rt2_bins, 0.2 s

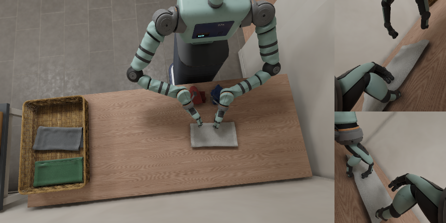R 506 -86 83, 39 19 -90, 81 38 43, 59, tips 12 4 105, 18 75 105, 3 75 105. L 524 37 21, 33 -10 -94, -89 29 -34, 29, tips 13 -19 104, 18 -60 105, 3 -61 105. Base. Camera 651 -268 1186, -20 1 -98, 9 100 -1

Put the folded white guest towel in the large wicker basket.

0 128 128 128 128 128 128 68 128 128 128 128 128 128 128 128 128 129 128 127 126 124 128 190 128 126 127 128 131 128 128 129 128 128 128 128
